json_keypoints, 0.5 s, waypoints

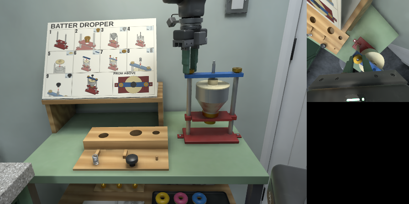R 398 -376 253, 0 0 -100, -42 -91 0, 26. Camera 246 261 392, 38 -85 -36, -92 -40 -4
{"arm": {"points": [398.9, -376.0, 372.9, 407.9, -355.0, 252.9, 388.8, -396.6, 252.9]}}

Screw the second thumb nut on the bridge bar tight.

{"arm": {"points": [398.8, -375.6, 373.2, 410.2, -361.2, 253.2, 386.3, -389.0, 253.3]}}
